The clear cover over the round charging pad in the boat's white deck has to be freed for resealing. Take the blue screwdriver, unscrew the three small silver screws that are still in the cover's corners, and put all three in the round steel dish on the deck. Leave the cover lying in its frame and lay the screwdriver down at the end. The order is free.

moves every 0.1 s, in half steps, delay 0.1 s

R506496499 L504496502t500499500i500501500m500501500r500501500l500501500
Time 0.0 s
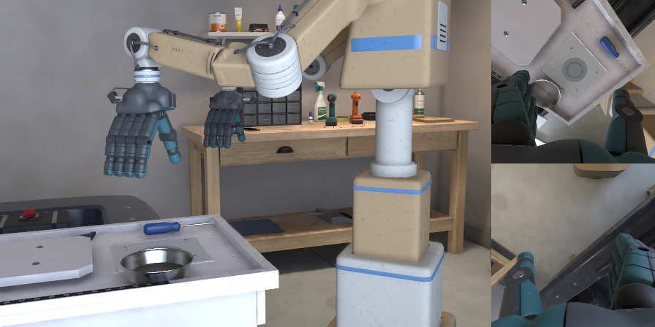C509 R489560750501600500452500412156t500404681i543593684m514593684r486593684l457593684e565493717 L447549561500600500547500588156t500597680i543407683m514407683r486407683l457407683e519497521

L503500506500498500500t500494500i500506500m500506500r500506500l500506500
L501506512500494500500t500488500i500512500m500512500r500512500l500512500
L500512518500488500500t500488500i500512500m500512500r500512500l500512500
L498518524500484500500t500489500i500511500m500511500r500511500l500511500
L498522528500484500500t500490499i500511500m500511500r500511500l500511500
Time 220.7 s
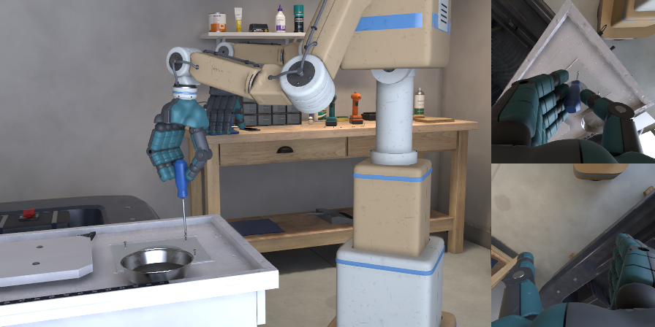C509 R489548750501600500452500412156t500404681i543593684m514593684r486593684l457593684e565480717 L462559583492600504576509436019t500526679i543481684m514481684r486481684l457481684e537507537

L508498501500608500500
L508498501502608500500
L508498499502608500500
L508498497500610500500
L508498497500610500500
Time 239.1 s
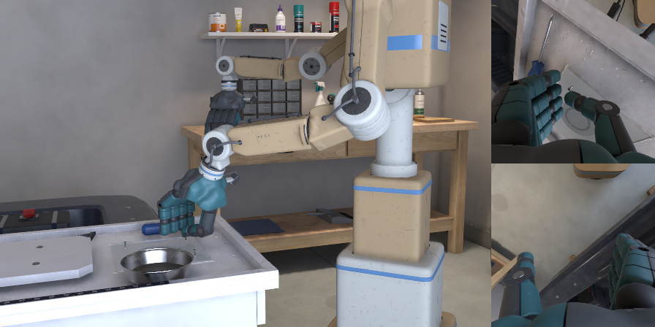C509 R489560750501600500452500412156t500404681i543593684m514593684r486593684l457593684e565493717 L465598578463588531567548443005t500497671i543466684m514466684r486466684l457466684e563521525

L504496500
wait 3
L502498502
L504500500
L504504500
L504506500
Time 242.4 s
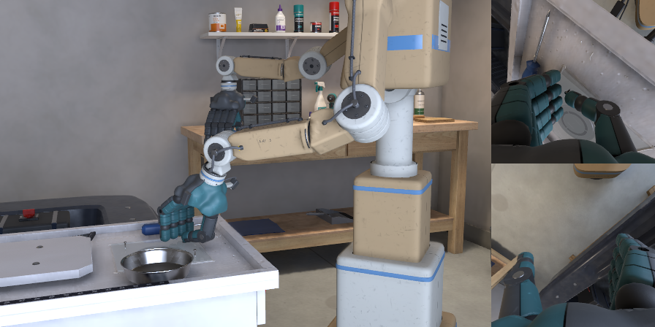C509 R489560750501600500452500412156t500404681i543593684m514593684r486593684l457593684e565493717 L464601578463588529569547446004t500497672i543467684m514467684r486467684l457467684e564523528

Lt500498500
Li500503500m500503500r500503500l500503500
Li500503500m500503500r500503500l500503500
Li500503500m500503500r500503500l500503500
Li500503500m500503500r500503500l500503500
Li500503500m500503500r500503500l500503500
Li500503500m500503500r500503500l500503500
Li500503499m500503499r500503499l500503499
Lt500499499i500504499m500504499r500504499l500504499
Lt500499499
Lt500499500
L501496508502496502500i500502500m500502500r500502500l500502500
L501496508502490502500i500502500m500502500r500502500l500502500
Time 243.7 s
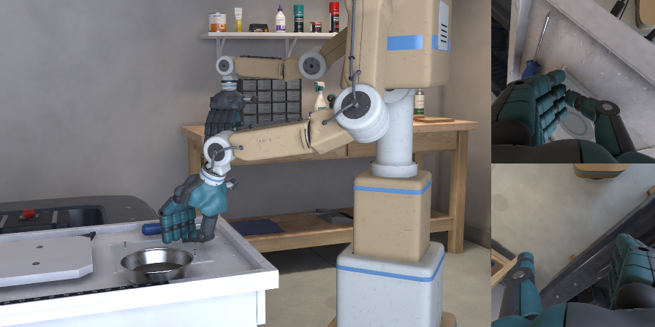C509 R489560750501600500452500412156t500404681i543593684m514593684r486593684l457593684e565492717 L464601578462588529570548446000t500497672i543475684m514475684r486475684l457475684e564523528

L503498508500486500500t500499500
L503498510500486500500
L503498510500486500500
L503498510500486500500i500502500m500502500r500502500l500502500
L503498510500486500500
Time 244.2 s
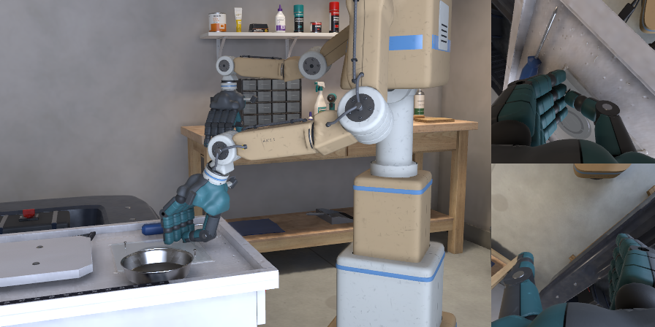C509 R489560750501600500452500412156t500404681i543593684m514593684r486593684l457593684e565492717 L465601578459588524576548455000t500497672i543476684m514476684r486476684l457476684e566525531

L503498510500488502500
L503498508500492502500
L501498508500494500500
hold
hold
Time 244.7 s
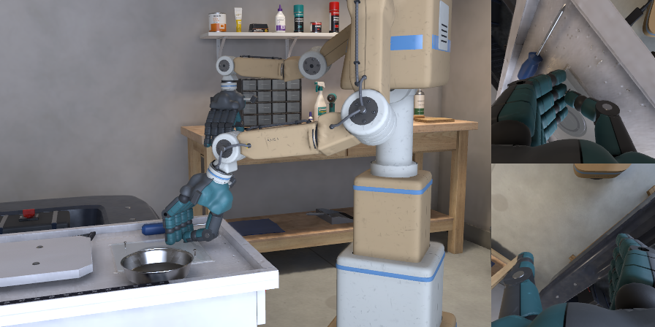C509 R489560750501600500452500412156t500404681i543593684m514593684r486593684l457593684e565492717 L465601579457588520579548462000t500497672i543477684m514477684r486477684l457477684e568526533

L501498506502498500500
L503498506
L503498506500498500500
Li500499499m500499499r500499499l500499499
hold
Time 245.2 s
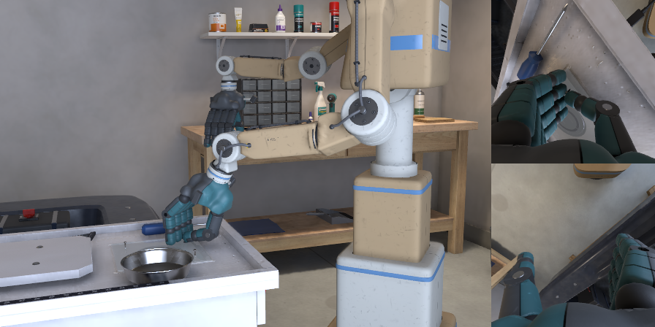C509 R489560750501600500452500412156t500404681i543593684m514593684r486593684l457593684e565492717 L465601579457588520580548463000t500497672i543477684m514476684r486477684l457477684e568526533

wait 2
Li500502500m500502500r500502500l500502500
hold
L501496506500498502500
L502496504
L502498504500498500500
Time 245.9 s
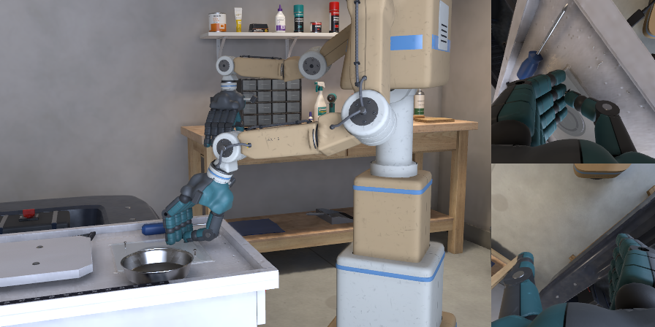C509 R489560750501600500452500412156t500404681i543593684m514593684r486593684l457593684e565492717 L465601579456588519580548464000t500497672i543476684m514476684r486476684l457476684e569526533

hold
hold
L504498504502498500500i500502499m500502499r500502499l500502499
L504498502m500503499
L504498502500498500500i500503499r500503499l500503499
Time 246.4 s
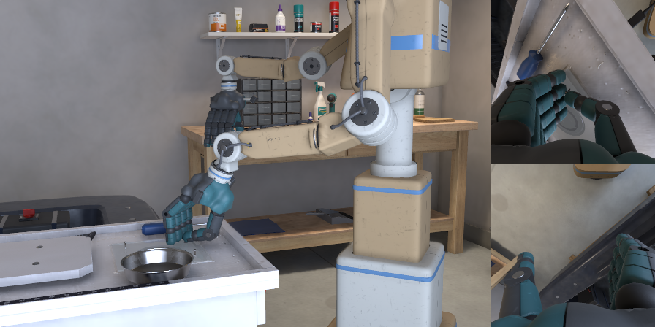C509 R489560750501600500452500412156t500404681i543593684m514593684r486593684l457593684e565493717 L465601579456588519581548466000t500497672i543476684m514476684r486476684l457476684e569526533

hold
hold
hold
hold
hold
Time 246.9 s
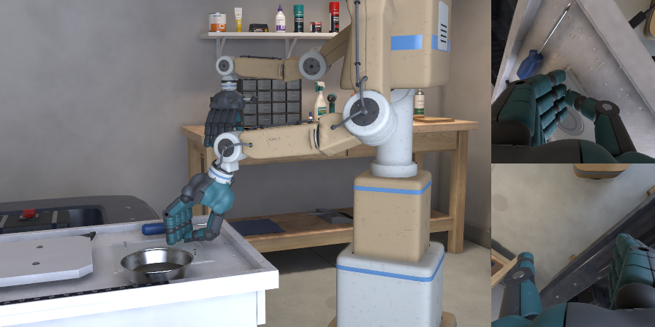C509 R489560750501600500452500412156t500404681i543593684m514593684r486593684l457593684e565493717 L466601579456588519581548466000t500497672i543476684m514476684r486476684l457476684e569526533

hold
hold
hold
hold
hold
